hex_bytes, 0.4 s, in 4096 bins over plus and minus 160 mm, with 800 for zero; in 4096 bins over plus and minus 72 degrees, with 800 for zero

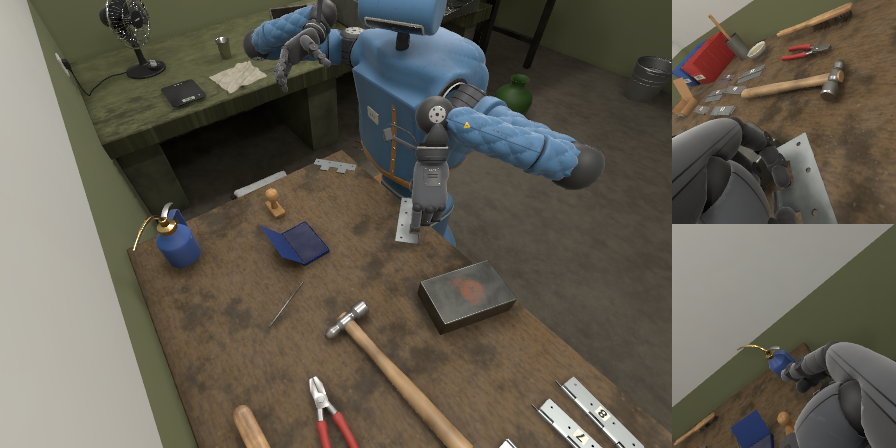R -97 412 861, 27 27 -93, -96 18 -22, 96, tips 17 -13 122, 29 106 123, 6 107 125, -18 107 121. L 154 582 500, 0 100 1, 5 -1 100, 9, tips 17 -28 108, 25 -62 110, 6 -45 63, -13 -42 57. Camera 675, -3 76 65, 100 4 0

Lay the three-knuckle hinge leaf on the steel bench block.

8017FD8058008008000008008008008008008008008008008008008006205497B08018059C1FFF800800800800800800800800800800800800
